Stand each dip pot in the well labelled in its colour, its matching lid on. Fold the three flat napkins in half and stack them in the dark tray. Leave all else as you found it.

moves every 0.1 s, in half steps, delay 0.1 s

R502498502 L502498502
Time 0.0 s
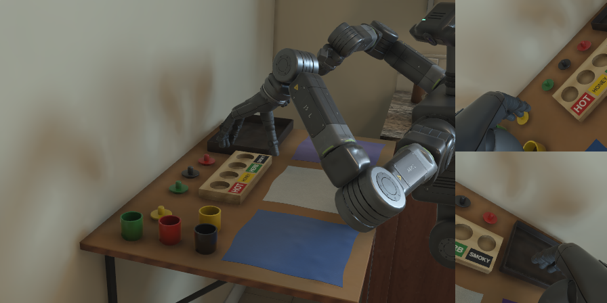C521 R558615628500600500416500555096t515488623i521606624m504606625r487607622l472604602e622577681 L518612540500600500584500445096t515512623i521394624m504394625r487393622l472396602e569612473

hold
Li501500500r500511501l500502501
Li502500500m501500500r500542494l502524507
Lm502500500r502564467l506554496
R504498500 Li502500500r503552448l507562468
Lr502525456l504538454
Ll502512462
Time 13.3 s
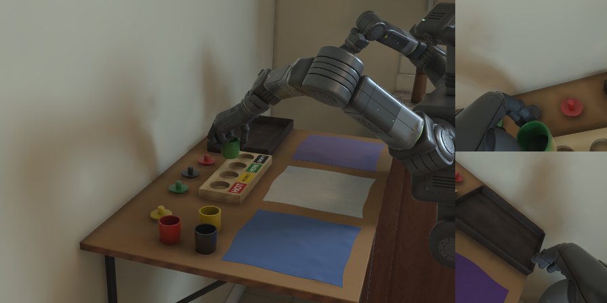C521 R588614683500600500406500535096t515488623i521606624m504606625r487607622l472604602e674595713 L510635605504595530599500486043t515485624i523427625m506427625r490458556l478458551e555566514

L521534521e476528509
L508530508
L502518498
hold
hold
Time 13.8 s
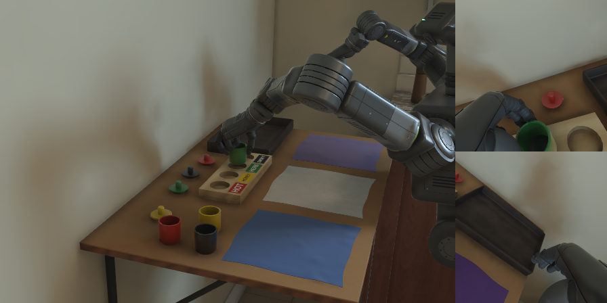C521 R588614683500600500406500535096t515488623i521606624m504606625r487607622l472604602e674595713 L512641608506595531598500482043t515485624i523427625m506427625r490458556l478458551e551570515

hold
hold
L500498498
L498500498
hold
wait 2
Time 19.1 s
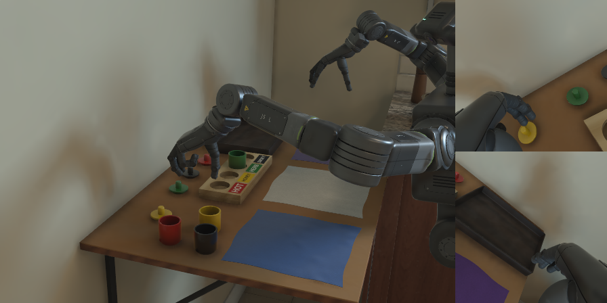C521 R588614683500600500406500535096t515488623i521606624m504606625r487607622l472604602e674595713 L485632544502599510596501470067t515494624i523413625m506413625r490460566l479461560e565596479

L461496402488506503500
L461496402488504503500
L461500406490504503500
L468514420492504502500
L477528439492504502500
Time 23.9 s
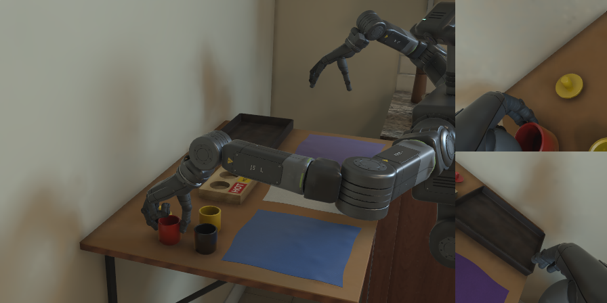C521 R588614683500600500406500535096t515488623i521606624m504606625r487607622l472604602e674595713 L474650517500600500594500465043t515484624i524426625m506426625r490460559l479460553e566607475

L502466500r500499498l500499498
L502444500
L504430502
L507420510r499499499l500499499
L513424521
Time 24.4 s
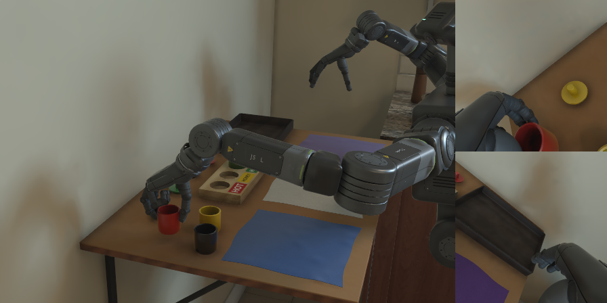C521 R588614683500600500406500535096t515488623i521606624m504606625r487607622l472604602e674595713 L474640517500600500594500465043t515484624i523426625m506426625r490459557l478459551e566602476

L525446551
L538472578r500498499e498482506
L547490596
L547494600
L547496600
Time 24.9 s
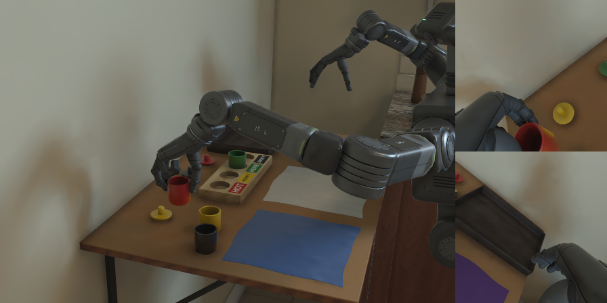C521 R588614683500600500406500535096t515488623i521606624m504606625r487607622l472604602e674595713 L480631532500600500594500466043t515484624i523426625m506426625r490457556l478458551e565596478

L549496599
L549498599
L550496601
L548496602
L547496600
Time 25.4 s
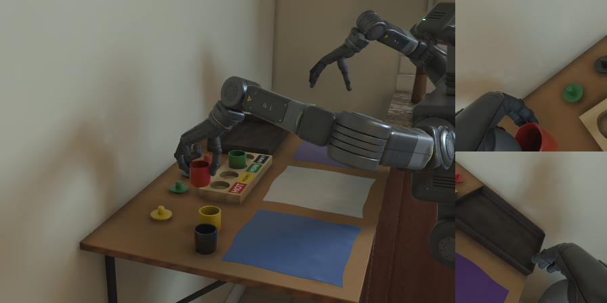C521 R588614683500600500406500535096t515488623i521606624m504606625r487607622l472604602e674595713 L491631556500600499594500466043t515484624i523426625m506426625r490457556l478458551e562583486

L547502594
L543510584
L529526557
L516540531e485502519
L507544510
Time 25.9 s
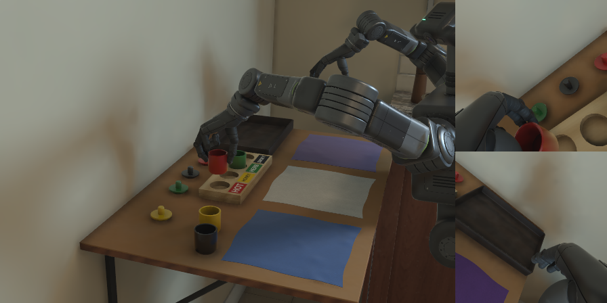C521 R588614683500600500406500535096t515488623i521606624m504606625r487607622l472604602e674595713 L500635575500600499594500466043t515484624i523426625m506426625r490457556l478458551e558575497

L504536500
L502518498
hold
hold
L502496500
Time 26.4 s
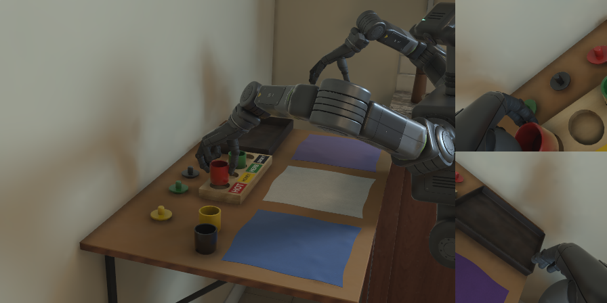C521 R588614683500600500406500535096t515488623i521606624m504606625r487607622l472604602e674595713 L500641576500600500594500466043t515484624i523426625m506426625r490457556l478458551e557577497

hold
L502500498
L502504498
L504510498
L504512500
L502514500
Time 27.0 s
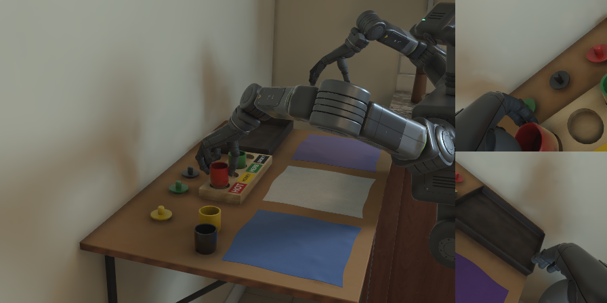C521 R588614683500600500406500535096t515488623i521606624m504606625r487607622l472604602e674595713 L500643576500600500594500466043t515484624i523426625m506426625r490457556l478458551e557577497

L502514500
L502514500
L502512500
L502508498
hold
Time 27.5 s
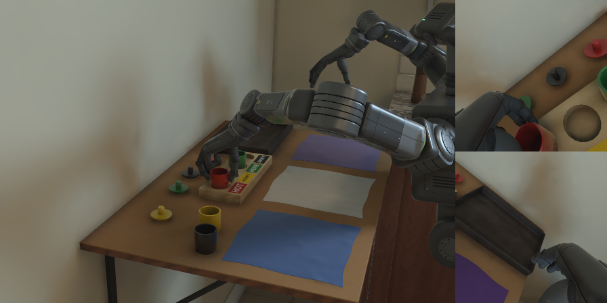C521 R588614683500600500406500535096t515488623i521606624m504606625r487607622l472604602e674595713 L500647576500600500594500466043t515484624i523426625m506426625r490457556l478458551e556578497

hold
L502500500t500489499i499505499m501505499
Lt500496500i500502500m500502500
Lt500501500i500499500m500499500
Lt500501500i500498500
Lt500501500i500498500m500498500
Lt500502500i500498500m500498500
Lt500505500i500494500m500493500r500501501l500501501
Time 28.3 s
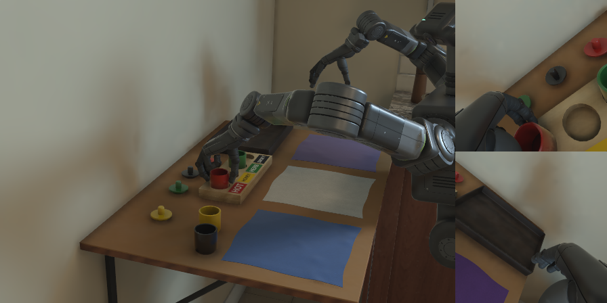C521 R588614683500600500406500535096t515488623i521606624m504606625r487607622l472604602e674595713 L500647576500600500594500466048t515486624i523424625m506423625r490457556l478458551e556579497

Lt500509500i500489500m500489500r500501502l501503503
Lt500507500m500491500r500502506l500501504
Lt500504500r500501504l500501503
Lr500501506l501500506
Lr500501505
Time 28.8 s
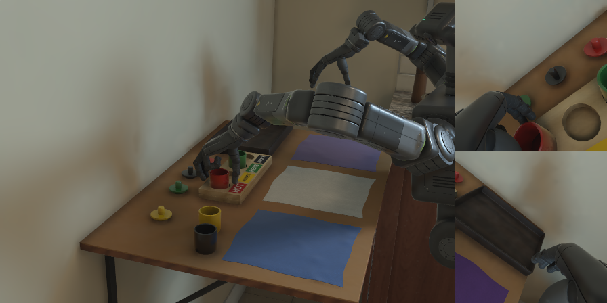C521 R588614683500600500406500535096t515488623i521606624m504606625r487607622l472604602e674595713 L500647576500600500594500466066t515494624i523413625m506413625r490459561l478460555e556579497

hold
hold
L502482500r500500501
L502466498t500499500
L502440496
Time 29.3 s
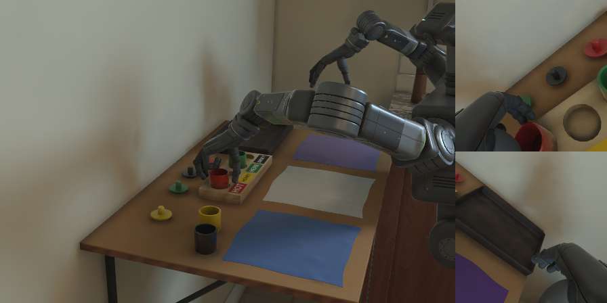C521 R588614683500600500406500535096t515488623i521606624m504606625r487607622l472604602e674595713 L500645576500600500594500465066t515494624i523413625m506413625r490460566l479460559e556578497

L501428488
L498434460
L494456426
L491480400
L488492390
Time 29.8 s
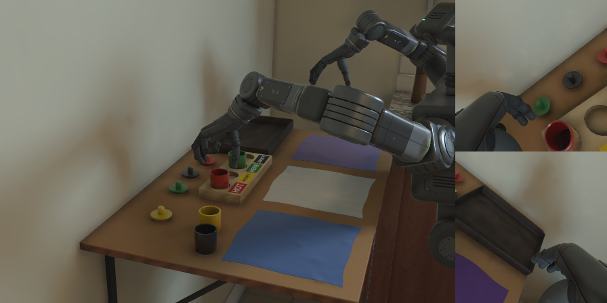C521 R588614683500600500406500535096t515488623i521606624m504606625r487607622l472604602e674595713 L499633564500600500594500466066t515494624i523413625m506413625r490460566l479460559e562582487

L488500390
L488500392
L488500392
L488502396
L491514410e507634490
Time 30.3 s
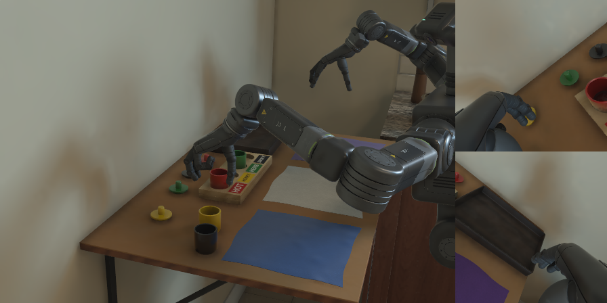C521 R588614683500600500406500535096t515488623i521606624m504606625r487607622l472604602e674595713 L496633538500600501594500465066t515494624i523413625m506413625r490460566l479460559e568610474

L494528430
L498536458
L499530484
L502516498
L502506502
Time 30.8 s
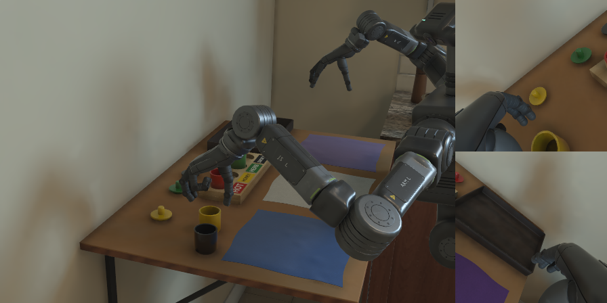C521 R588614683500600500406500535096t515488623i521606624m504606625r487607622l472604602e674595713 L495640529500600500594500465066t515494624i523413625m506413625r490460566l479460559e569627474

hold
hold
hold
L502508500
L502522500
L502534500
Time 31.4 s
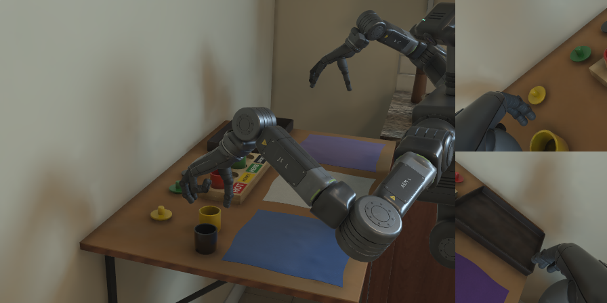C521 R588614683500600500406500535096t515488623i521606624m504606625r487607622l472604602e674595713 L495641529500600500594500465066t515494624i523413625m506413625r490460566l479460559e570629474

L502538500
L502536500
L502530500
L502516500
hold
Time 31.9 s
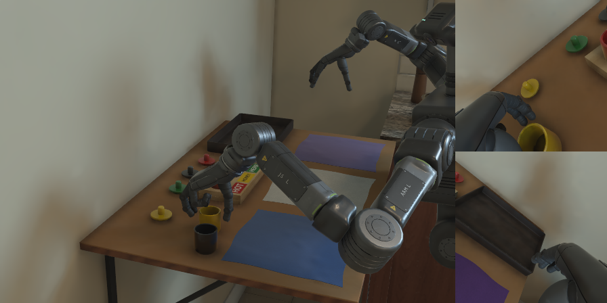C521 R588614683500600500406500535096t515488623i521606624m504606625r487607622l472604602e674595713 L495650528500600500594500465066t515494624i523413625m506413625r490460566l479460559e572635474

hold
Lt500497500i500503500m500503500
Lt500495500i500506500m500505500
Lt500495500
Lt500495500i500505500m500505500
L502498502t500496500i500505500m500505500
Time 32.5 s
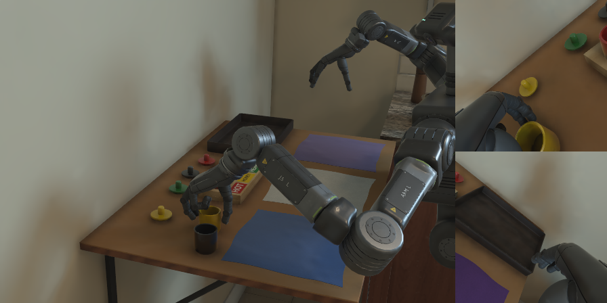C521 R588614683500600500406500535096t515488623i521606624m504606625r487607622l472604602e674595713 L495650528500600500594500465056t515489624i523419625m506417625r490460566l479460559e572636474

Lt500496500i500505500m500505500
Lt500496500i500505500m500505500
Lt500496500i500504500m500505500
Lt500501500i500504500m500505500
Lt500499500i501500500m501500500
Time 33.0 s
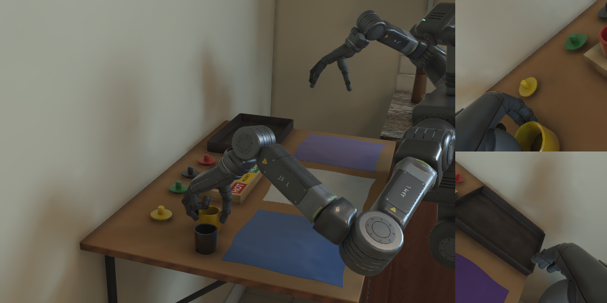C521 R588614683500600500406500535096t515488623i521606624m504606625r487607622l472604602e674595713 L495650528500600500594500465046t515485624i524425625m506425625r490460566l479460559e572636474

Lt500493499i500502500m500501499r500500499
Lt501486499i499503500m500503499r500500497l500500498
Lt501484498i499506499m500506499
Lt501487498i499507499r500500497l501500497
Lt501486498i499510498m500509498r500500497
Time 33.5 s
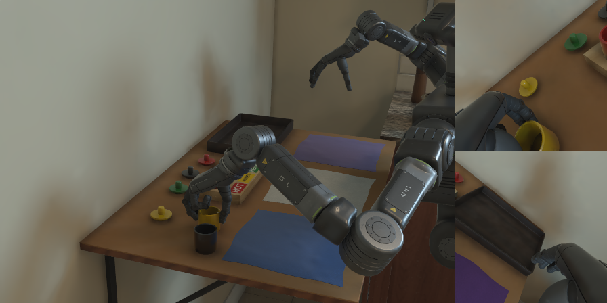C521 R588614683500600500406500535096t515488623i521606624m504606625r487607622l472604602e674595713 L495650528500600500594500465043t515483624i524425625m506424625r490460563l479460557e572636474

Ll501500498
Lr500500497l500500498
Ll500500498
L502488500
L502476500t501485497i500508499r500499497l500499498
L502456502
L502438502
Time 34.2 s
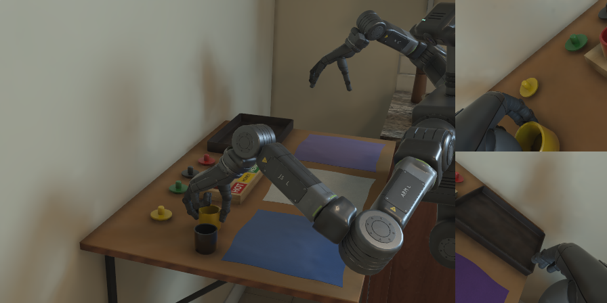C521 R588614683500600500406500535096t515488623i521606624m504606625r487607622l472604602e674595713 L495648528500600500594500465043t515483624i524426625m506425625r490460558l479460553e571633474

L502426506r499499499l500499499
L505420514
L508432538
L516456569r500498499l500500499
L521480595
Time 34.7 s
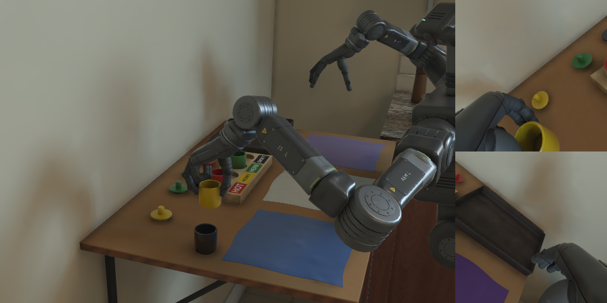C521 R588614683500600500406500535096t515488623i521606624m504606625r487607622l472604602e674595713 L496633533500600500594500465043t515483624i524426625m507425625r490458557l478458552e568613473

L524494607
L522498609e484378541
L522498611e477390557
L522500611
L524498611
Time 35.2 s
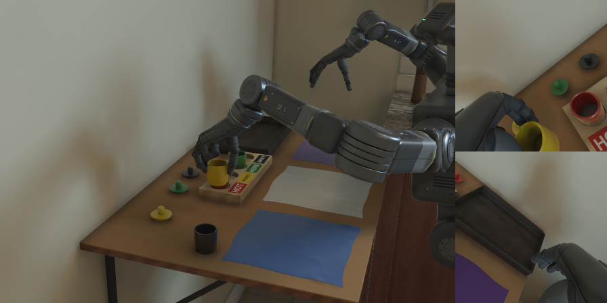C521 R588614683500600500406500535096t515488623i521606624m504606625r487607622l472604602e674595713 L500631557500600499594499466043t515483624i524426625m507425625r490457556l478459551e564584484

L524498609
L524496609
L522500605
L521506599
L518518579
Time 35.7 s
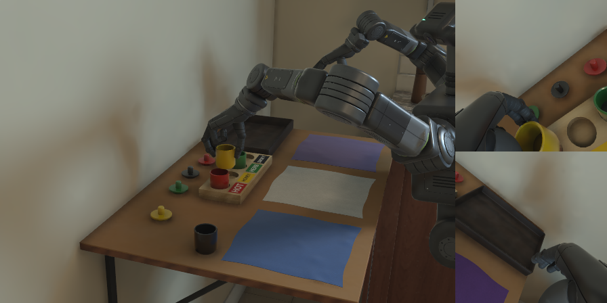C521 R588614683500600500406500535096t515488623i521606624m504606625r487607622l472604602e674595713 L505632583500600499594499466043t515483624i524426625m507425625r490457556l478459551e558568505

L513534547
L505542518
L502542502t502485498
L502528498
hold
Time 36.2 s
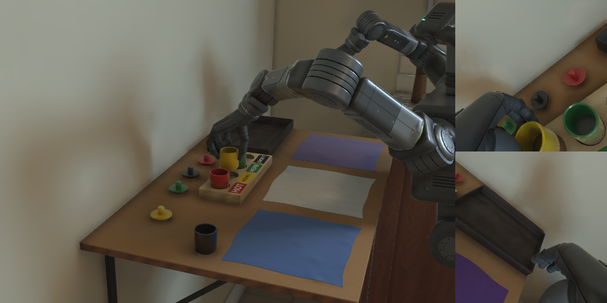C521 R588614683500600500406500535096t515488623i521606624m504606625r487607622l472604602e674595713 L506640592500600500594499466043t515483624i524426625m507426625r490457556l478459551e555568512

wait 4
L500498498
hold
hold
L502498498
hold
hold
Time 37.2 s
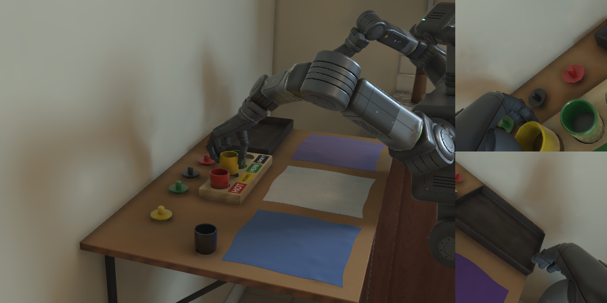C521 R588614683500600500406500535096t515488623i521606624m504606625r487607622l472604602e674595713 L506641592500600500594500466043t516484624i524426625m507426625r490457556l478459551e555568512

L502502498
L502508498
L502514498
L502514498
L502514498
L502514498
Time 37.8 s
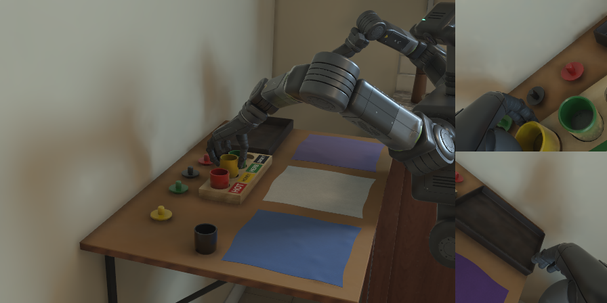C521 R588614683500600500406500535096t515488623i521606624m504606625r487607622l472604602e674595713 L506644591500600500594500466043t516484624i524426625m507426625r490457556l478459551e554569512

L502514500
L502512500
hold
hold
hold
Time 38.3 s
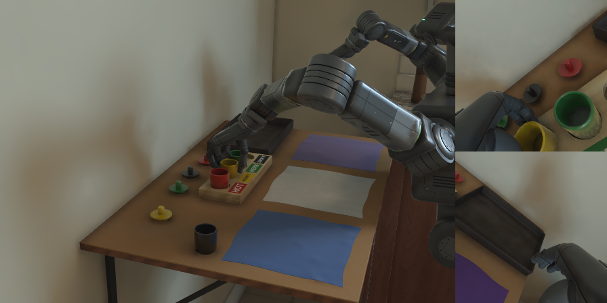C521 R588614683500600500406500535096t515488623i521606624m504606625r487607622l472604602e674595713 L506647591500600500594500466043t516484624i524426625m507426625r490457556l478459551e553570512

L502502500t501492499i499504499m500504499
Lt500501500i500501500m500501500
Li500499500m500499500
L502500498t500501500i500498500m500498500
Lt500501500i500497500m500497500
Lt500503500i500497500m500497500
Lt500508500i500491500m500492500r500502504l500501503
Lt500508500i500490500m500490500r500501503
